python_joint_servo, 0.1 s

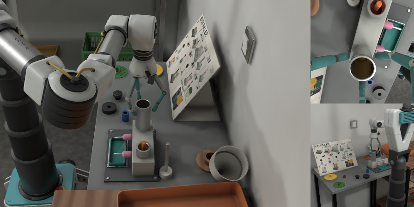R joints 69 49 -86 127 72 -89 -86, 457 -151 125, 0 0 -100, -96 28 -1, 61, tips 0 -37 199, 32 18 200, -32 19 200. Torso joints 481. Camera 397 -1047 897, 9 76 -64, 100 -9 3
arm.servo_j([1.210, 0.852, -1.501, 2.208, 1.249, -1.554, -1.506])
arm.gripper.move(0.061)
arm.move_thumb(0.000, -0.037, 0.199)
arm.move_index(0.032, 0.018, 0.200)
arm.move_middle(-0.032, 0.019, 0.200)
torso.move(0.481)

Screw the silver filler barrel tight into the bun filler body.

arm.servo_j([1.269, 0.856, -1.563, 2.210, 1.272, -1.516, -2.210])
arm.move_index(0.031, 0.018, 0.200)
arm.move_middle(-0.031, 0.018, 0.200)
torso.move(0.480)
